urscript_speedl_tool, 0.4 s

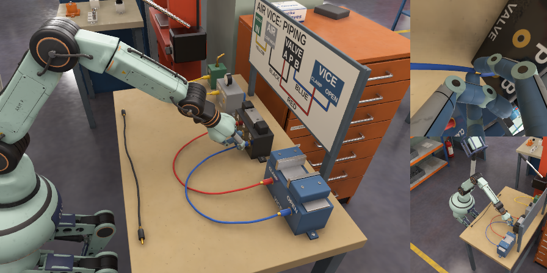R 115 659 740, 59 80 16, 77 -61 21, 17, tips 0 28 100, 10 -3 140, -10 -3 141. Base. Camera 711, 0 64 76, 100 -1 0

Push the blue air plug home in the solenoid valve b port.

speedl(in_tool([0.002, 0.036, 0.022, 0.00, 0.00, 0.00]), a=5)
rq_move(245)
set_thumb([0.000, 0.000, -0.002])
set_index([-0.002, 0.000, -0.003])
set_middle([0.001, 0.002, 0.001])
set_base([0.000, 0.000, 0.000])
